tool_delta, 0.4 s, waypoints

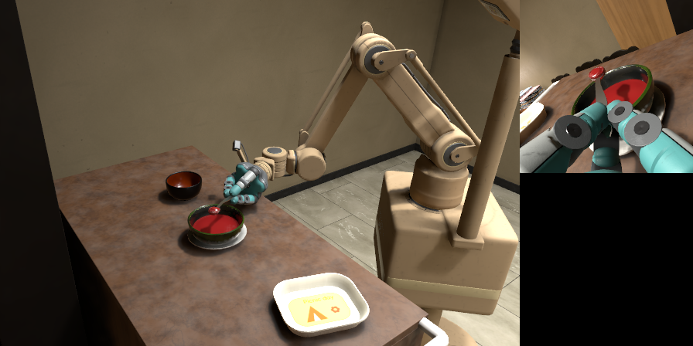R -51 571 976, -49 -2 -87, -44 87 23, 0, tips 0 -7 118, 9 5 119, -10 6 120. Camera 1570, 1 46 89, 100 -3 0

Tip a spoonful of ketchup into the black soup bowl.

R500500500500500500511t500520483i476487473m526486472
